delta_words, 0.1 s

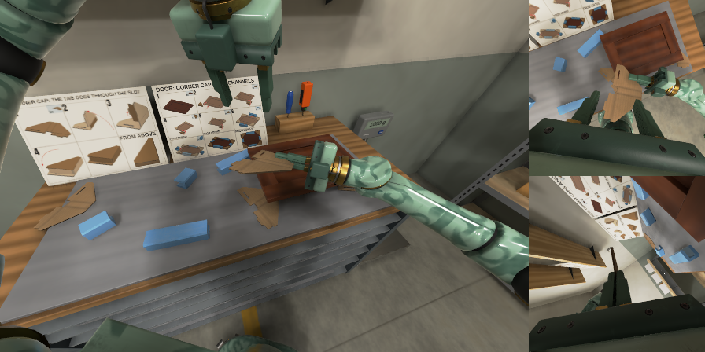R 38 276 338, -95 -1 30, -14 91 -40, 2. L -30 115 290, 10 94 32, 95 0 -31, 60. Base. Head 12 45. Camera 494, 0 71 71, 100 0 0

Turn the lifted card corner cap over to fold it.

R down 1 away 1 tipnear 24 ccw 1 tipleft 8 close 2 L left 6 up 14 away 1 tipaway 2 close 3 E500500
